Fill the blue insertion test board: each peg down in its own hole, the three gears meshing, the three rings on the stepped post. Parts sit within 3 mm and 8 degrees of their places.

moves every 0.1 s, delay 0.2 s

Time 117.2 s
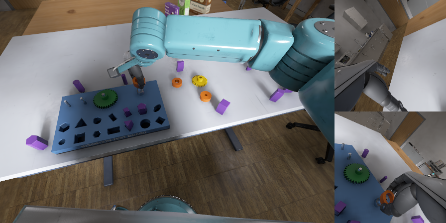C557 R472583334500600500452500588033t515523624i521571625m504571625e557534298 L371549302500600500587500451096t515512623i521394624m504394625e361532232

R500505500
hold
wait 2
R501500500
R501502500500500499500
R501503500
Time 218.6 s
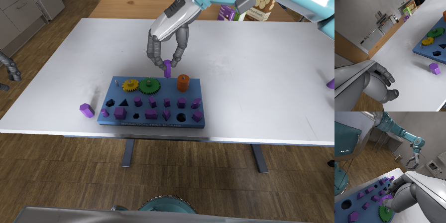C557 R496556322500600500405500470010t515534624i521559625m504560625e576525295 L392564316500600500484500401020t515471624i521436625m504435626e361530227

R473507485500480500500
R474515485500481500500
R474523485500481500500t500513495i500494498m500492496
R475535487500482500500t500511497i500496499m500493497e468510500
R477543488500484500500t500512496i500495498e471510499
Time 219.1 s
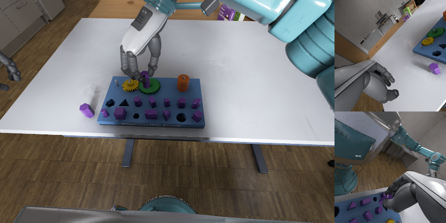C557 R482559314500600500422500438010t515534624i521559625m504561625e558527298 L392564316500600500484500401020t515471624i521436625m504435626e361530227

R485544492500489500500t500514495i499494498m500492497e480515499
R492539495500493500500t501516494i499493497m501492496e488518499
R497529498t501514495i499495498
R498519499t500510497i500496499m501493497
R499509500
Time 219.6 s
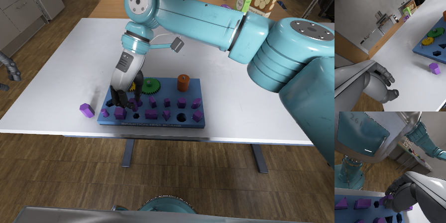C557 R473578309500600499439499421010t515535624i521559625m504561625e546535298 L392564316500600500484500401020t515471624i521436625m504435626e361530227

hold
hold
hold
R500500500500502500500
R500500499499506499500
R500500499499507498500
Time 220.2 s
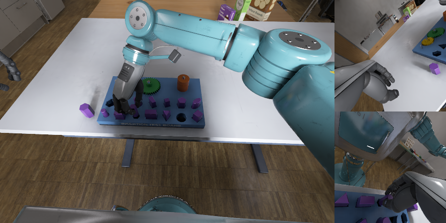C557 R472585309500600499440499420010t515534624i521559625m504561625e545537298 L392564316500600500484500401020t515471624i521436625m504435626e361530226

R500501499
R500503500500502500500
R500505500
R500505500
R500505500
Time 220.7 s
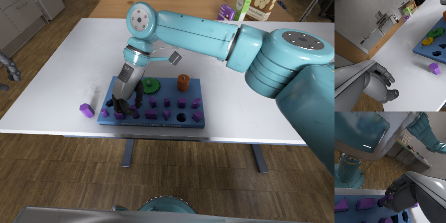C557 R472585308501600499434500425010t515534624i521559625m504561625e547538298 L392564316500600500484500401020t515471624i521436625m504435626e361530226

R500506500
R500506500
R500506500
R500506500
R500506500
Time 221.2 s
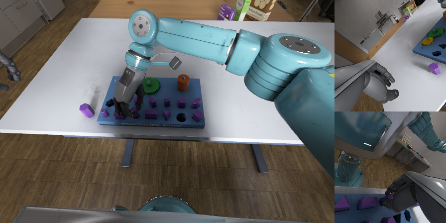C557 R472588308501600498434500425010t515534624i521559625m504561625e547540298 L392564316500600500484500401020t515471624i521436625m504435626e361530226

R500506500
R500505500t501511496
R500503500
R500502500t501512496
Rt501514496i499494498m500492497
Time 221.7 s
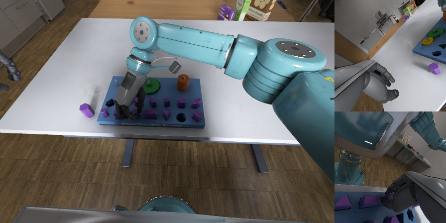C557 R472591308501600498434500425010t515534624i521559625m504561625e547541297 L392564316500600500484500401020t515471624i521436625m504435626e361530226

Rt502516495i499493498
Rt502517494i499493497m500492496
Rt501509497i500496498m500495498
R500501500t500501500i501500500m501500500
R500500500t500499500i500501500m501501500
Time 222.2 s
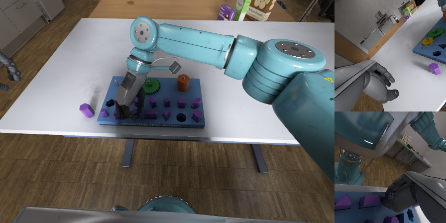C557 R472591308501600499434500425009t515535624i521558624m504560624e547542298 L392564316500600500484500401020t515471624i521436625m504435626e360530227

R500499500t500498500i500502500m500502500
R500499500t500498500i500502500m500502500
R500498500t500498500i500503500m500503500
R501494500t500497500i500503500
R503488500500501500500t500497500i500503500
R512483500500505500500t500495500i500505501m500504501e518488503
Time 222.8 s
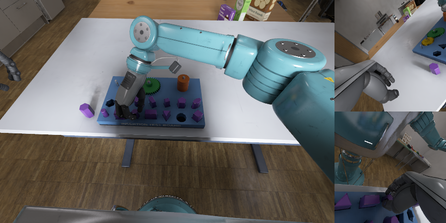C557 R472591308501600499434500425016t515532624i522561625m504564625e547541297 L392564316500600500484500401020t515471624i521436625m504435626e361530226

R526480500500511500500t500495500i500506501m500504501e538486503
R538482501500516500500t500496500m500504500e553488500
R543488501500519500500m500502500e560492495
R545494501500520500500e559495491
R545498500499520500500t500499500e557497486
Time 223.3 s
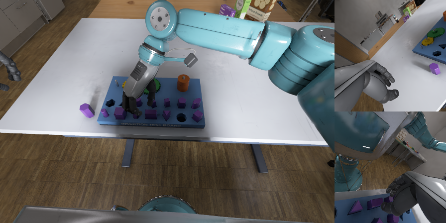C557 R482583309501600499424500435028t515525624i522569625m504569625e561536298 L392564316500600500484500401020t515471624i521436625m504435626e361530226

R545499500499520500500e554497482
R546500500500519500500e551497478
R546500501500519500500e548497475
R545500501500519500500e545496472
R545500500500520500500
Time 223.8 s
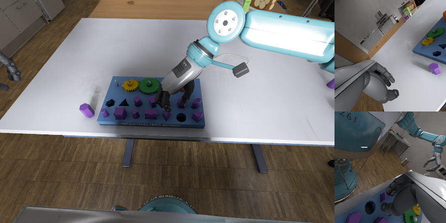C557 R505581309500600499406500467030t515524624i522569626m504570625e591534290 L392564316500600500484500401020t515471624i521436625m504435626e361530226

R545500501500520500500
R545500501499520500500
R545500500499519499500
R545500500500519499500
R545500501500519500500e526496460
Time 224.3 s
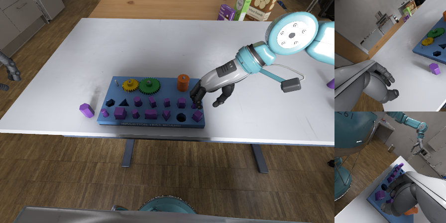C557 R529581309499600499400499502030t515524624i522569626m504570625e613533273 L392564316500600500484500401020t515471624i521436625m504435626e360530226

R546500501500520500500
R546500501500520499500
R545500500500520499500
R545500500500519499500
R545500500500519500500
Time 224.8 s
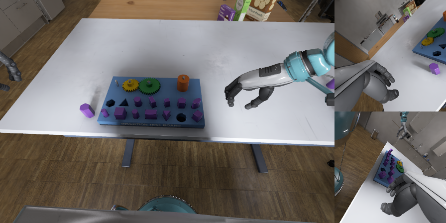C557 R551581309499600499406500534030t515524624i522569626m504570625e626533252 L392565316500600500484500401020t515471624i521436625m504435626e361530227

R545500501500520500500
R545500501500520499500
R545500501500520499500
R545500500500520500500
R545500500500519500500
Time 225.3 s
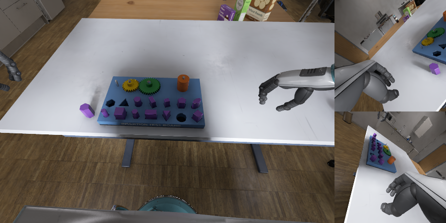C557 R577581309500600499426500567030t515524624i522569626m504570625e631533233 L392565316500600500484500401020t515471624i521436625m504435626e361530227

R546499501500519499500
R546499501500520499500
R545500500500520499500e500502482
R545500500500520500500e500503485
R545500501500520500500e500502488
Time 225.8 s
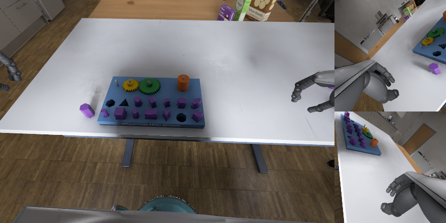C557 R601581309500600499455500589030t515524624i522569626m504570625e632533220 L392565316500600500484500401020t515471624i521436625m504435626e361530226

R545499501500520499500e500500491
R545500500500519499500e500501493
R545500500500519499500
R545501501500520499500
R545503501500520499500
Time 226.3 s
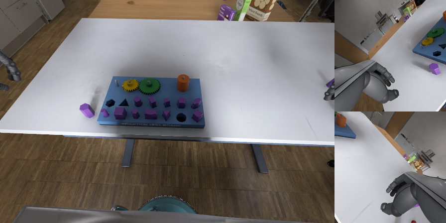C557 R624581309500600500489500599030t515524624i522569626m504570625e631534214 L392564316500600500484500401020t515471624i521436625m504435626e361530227

R542505501501519499500
R536509500500516499500
R528511500500512500500
R518511500500508500500
R509508500
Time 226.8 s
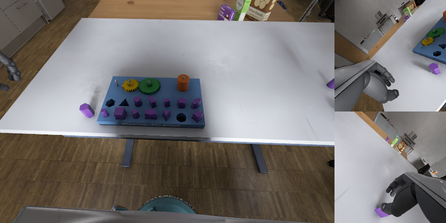C557 R646583309500600500523500597030t515524624i522569626m504570625e631533214 L392564316500600500484500401020t515471624i521436625m504435626e361530226

R503504500500501499500
hold
hold
R498501497501501500500
R498503494501502500500
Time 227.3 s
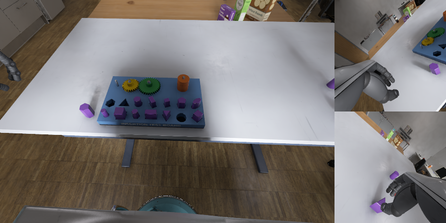C557 R651586309500600500530500596030t515524624i522569626m504570625e632533215 L392564316500600500484500401020t515471624i521436625m504435626e361530226

R499506495
R499509498t500502500i500497500m500497500
R500513500t500508500i500494500m500492500
R500516500t500510500m500495500
R500512500t500504500i500494500m500495500
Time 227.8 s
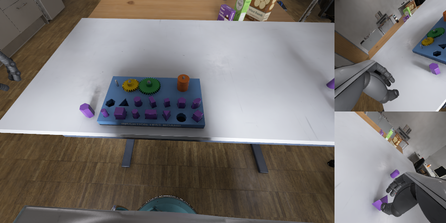C557 R651588308500600500531500595030t515524624i522569626m504570625e631533213 L392564316500600500484500401020t515471624i521436625m504435626e361530227

R500506500t500499500i499498500m500499500
Rt501505498i499495498m500497499
Rt502514496i499491497m500496498
Rt502519494i499489496m500494498
Rt502514495i500491497m500496498
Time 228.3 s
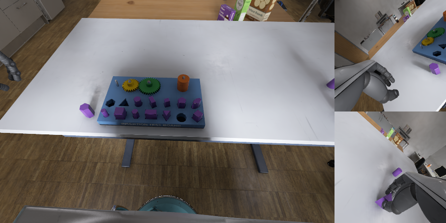C557 R651593308500600500531499595018t515530624i521563625m504563625e632533214 L392564316500600500484500401020t515471624i521436625m504435626e361530226

Rt501511497i500492498
R499494500m501495499
R497482500500499500500i499493498m501495499
R489468501500496500500
R477459502500492500500
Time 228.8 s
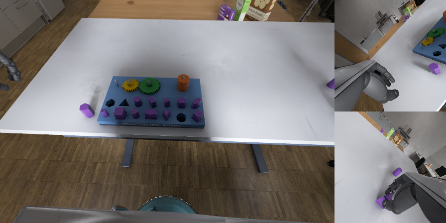C557 R651592307500600500531500595014t515532624i522561625m504562625e631533214 L392564316500600500484500401020t515471624i521436625m504435626e360530226

R465461503500487500500
R455470503500483500500t501513496i499492497e501502500
R448482503500481500500t501515495i499491497m500494497e501503504
R444491504500480500500t501517494i499490496m501493497
R443498504499480501500
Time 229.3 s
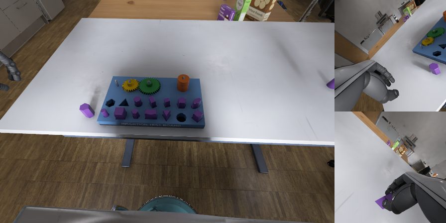C557 R637575309501600501514499599015t515532624i522561625m504562625e631533213 L392564316500600500484500401020t515471624i521436625m504435626e361530227

R444500504499480501500t501518494i499489496m501493497
R444500504500480501500
R444500504500479500500
R444500504500479500500
R444500504500480501500
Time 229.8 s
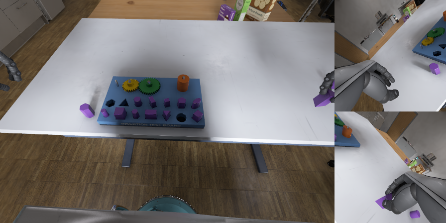C557 R611573311501600500482500598014t515532624i522560625m504562625e632533218 L392565316500600500484500401020t515471624i521436625m504435626e361530227

R443500504500480501500
R444500504500480500500
R444500504500480500500
R444500504500480501500e492496539
R443500503500480501500e488494542
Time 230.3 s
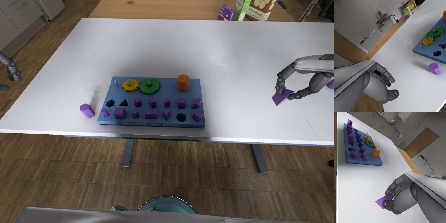C557 R581573313501600501447500585014t515532624i522560625m504562625e631532234 L392564316500600500484500401020t515471624i521436625m504435626e361530227

R444499504500480500500
R444499504500480500500
R444500504500480501500
R444500504500480501500
R444500504500480500500e468499544
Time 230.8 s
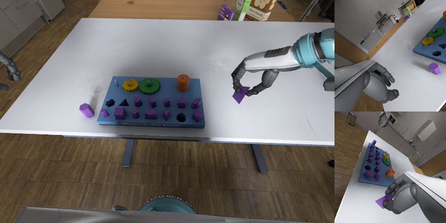C557 R549573315501600500418500557014t515532624i522560625m504562625e624530257 L392564316500600500484500401020t515471624i521436625m504435626e361530226

R444500504500480500500e462497543
R444500504501480501500e460498539
R444500503501480501500
R444500503500480500500
R444499504500480500500
